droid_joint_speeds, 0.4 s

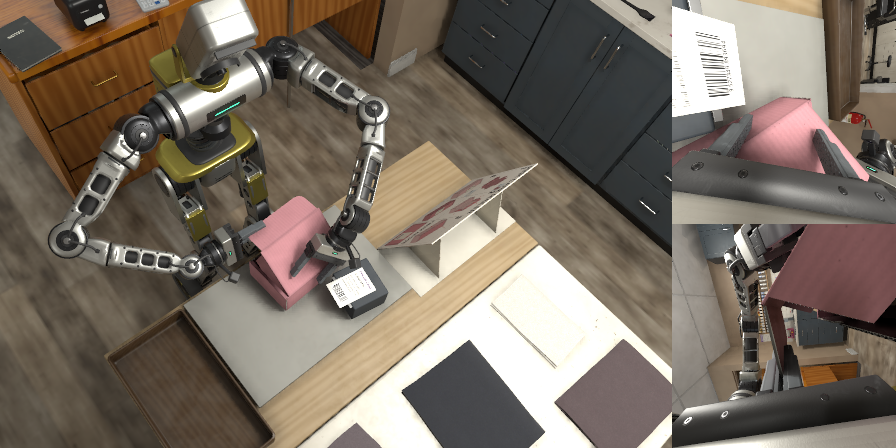R joints 39 64 -70 114 -9 40 -33, 351 -76 177, 6 100 2, 12 1 -99, 2. L joints 85 21 -104 73 -52 44 8, 514 -40 109, -1 -68 -73, -41 -67 63, 84. Torso joints 467. Base. Camera 995 -516 1546, -33 38 -86, 64 76 9

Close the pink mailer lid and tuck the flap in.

[-0.19, -0.16, 0.18, -0.21, -0.09, 0.18, -0.63, 1.00, 0.00, -0.01, 0.00, -0.01, 0.01, 0.00, 0.02, 0.24, 0.000, 0.000, 0.000, 0.000]
